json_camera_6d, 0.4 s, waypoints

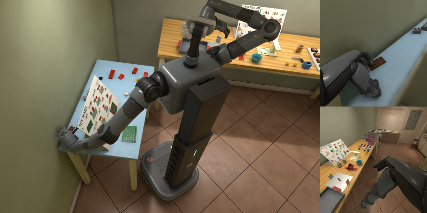R 370 -492 1413, 3 10 99, 98 18 -5, 96, tips 17 -13 122, 29 106 123, 6 107 125, -18 107 121. L -594 193 1477, 13 31 94, 88 39 -25, 28, tips 17 -16 108, 27 -77 109, 6 -43 75, -13 -40 67. Base. Camera 1328, 7 -61 -79
{"right": {"position": [0.370, -0.492, 1.413], "rotation": [0.182, -0.979, 0.095, 0.983, 0.178, -0.046], "gripper": 0.096, "thumb": [0.017, -0.013, 0.122], "index": [0.029, 0.106, 0.123], "middle": [0.006, 0.107, 0.125], "ring": [-0.018, 0.107, 0.121]}, "left": {"position": [-0.594, 0.193, 1.477], "rotation": [0.450, -0.864, 0.225, 0.884, 0.393, -0.254], "gripper": 0.028, "thumb": [0.017, -0.016, 0.108], "index": [0.027, -0.077, 0.109], "middle": [0.006, -0.043, 0.075], "ring": [-0.013, -0.040, 0.067]}, "base": [0.000, 0.000, 0.000]}

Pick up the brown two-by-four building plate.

{"right": {"position": [0.370, -0.492, 1.413], "rotation": [0.182, -0.979, 0.095, 0.983, 0.178, -0.046], "gripper": 0.096, "thumb": [0.017, -0.013, 0.122], "index": [0.029, 0.106, 0.124], "middle": [0.006, 0.107, 0.125], "ring": [-0.018, 0.107, 0.121]}, "left": {"position": [-0.584, 0.232, 1.449], "rotation": [0.437, -0.882, 0.177, 0.883, 0.383, -0.269], "gripper": 0.028, "thumb": [0.017, -0.016, 0.108], "index": [0.026, -0.077, 0.109], "middle": [0.006, -0.044, 0.075], "ring": [-0.013, -0.040, 0.067]}, "base": [0.000, 0.000, 0.000]}
